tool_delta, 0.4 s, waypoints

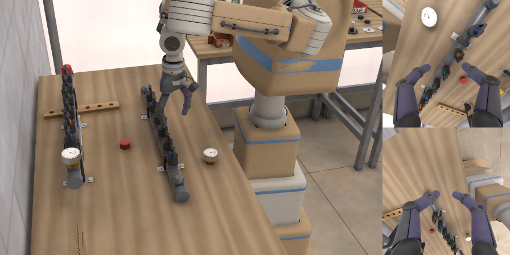R -58 659 1522, 0 100 0, 99 -1 -13, 24, tips 0 -21 146, 0 20 147. L -42 705 1099, 0 100 0, -67 0 -74, 64, tips 0 40 146, 0 -40 147. Base. Camera 840, 0 56 83, 100 -1 0

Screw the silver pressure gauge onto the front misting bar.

R500500500500500500500t500499500i500500500 L500500500499501500501t500500500i500501500 B498527555
